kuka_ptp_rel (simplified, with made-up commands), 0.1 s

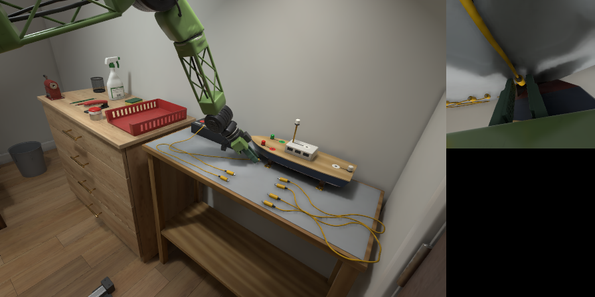R joints -7 67 89 -114 30 -32, 1078 20 856, 59 -39 -71, 54 84 0, 22. Torso joints 816. Base. Camera 550 -621 1345, 43 77 -48, 88 -46 6

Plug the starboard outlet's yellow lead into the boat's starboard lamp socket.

PTP_REL {A1 0.00, A2 0.01, A3 -0.03, A4 0.07, A5 -0.01, A6 -0.07}
GRIP(0.0)
